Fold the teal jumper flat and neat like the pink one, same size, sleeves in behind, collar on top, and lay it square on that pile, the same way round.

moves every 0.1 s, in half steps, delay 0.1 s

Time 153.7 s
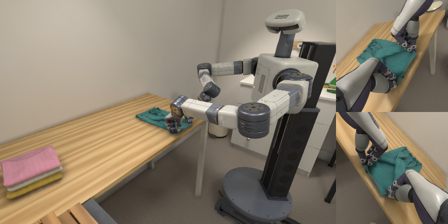C525 R535626498498599490403500525000t515542626i522548625m507552626r487547622l473549609e565570580 L515626474509600503532500405000t515461625i522448626m504453623r488453622l472451609e572568390

L499506498t505461480i497523489
hold
R500504500 L499504498
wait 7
R502496499500498500500 L499498496501498497500
R505490497496496501500 L500488493501496494500
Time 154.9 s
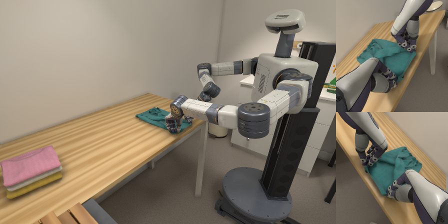C525 R535626498498599490403500524000t515541626i522548625m508552627r487547622l473549609e565570580 L516626474510599503532500405000t515461625i522448626m504453623r488453622l472451609e572568390

R508480494494494502500 L502478492503494493500
R512474492495494503500 L505472489506494494500
R516470487497496507500 L513468487508496497500
R519468485501498509500 L518468483508498502500
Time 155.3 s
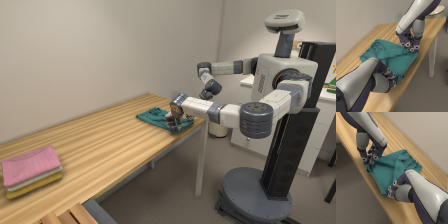C525 R537621496495599486402498521000t515541626i522548625m508552627r487547622l473549609e565568581 L517621471513599507536502407000t515461625i522448626m504453624r488453622l472451609e574566387

R523466480502500511500 L521468481509500503500
R523468480502500511500 L523468477511500502500
R523470480502500511500 L523470477511500502500
R523470480502500511500 L523470480509500503500
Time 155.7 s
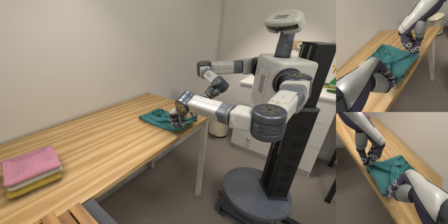C525 R542614492487598488403490520000t515541626i522548625m508552627r487547622l473549609e564565576 L522614467511598515536510407000t515461625i522448626m504453624r488453622l472451609e581566380

R524470482502500511500e491472472 L523472480509500503500
R526472481504500509500e490454466 L523472480509500503500
R524472479504500509500e492444462 L523472480509500503500e520500487
R524474479503500508500e493444461 L524472479509500503500e532494476
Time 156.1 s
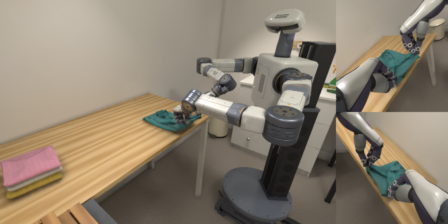C525 R547607488480597490404482520000t515541626i522548625m508552627r487547622l473549609e562556568 L526607463508597522535517408000t515461625i522448626m504453624r488453622l472451609e588565375

R523476480501500509500e497444463 L522476478509500503500e536486474
R522480483501500509500e500448464 L521480481507500503500e530494480
R517482486502500506500e502456470 L516482485506500501500e527494482
R512488489502500503500e502468477 L511488488506500501500e518496488
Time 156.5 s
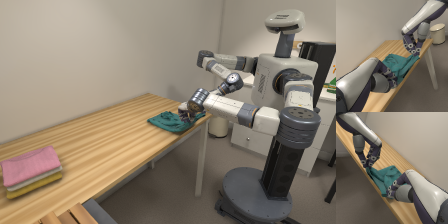C525 R551603484474596490405476520000t515541626i522548625m508552627r487547622l473549609e562545561 L531603460506596527535523409000t515461625i522448626m504453624r488453622l472451609e595563370

R506494494e501484487 L506494494
Rt505541479
R500500500
hold
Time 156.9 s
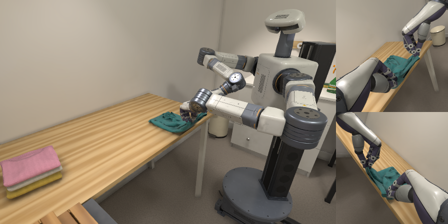C525 R552602483474596491405476520000t515541626i522548625m508552627r487547622l473549609e562543559 L532602459505596529535525410000t515461625i522448626m504453624r488453622l472451609e597562369

L500500500
hold
hold
R494494506 L494494506497500499500
R486488512499500498500 L489488512
